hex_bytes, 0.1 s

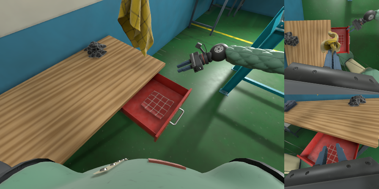R 223 499 543, -82 57 7, 8 0 100, 28. L -48 73 574, 21 97 15, 58 0 -82, 2. Base. Head 0 54. Camera 1495, 0 82 58, 100 0 0

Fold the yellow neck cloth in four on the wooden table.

800800800800800800BE1800800800800800800FFF800800800800800
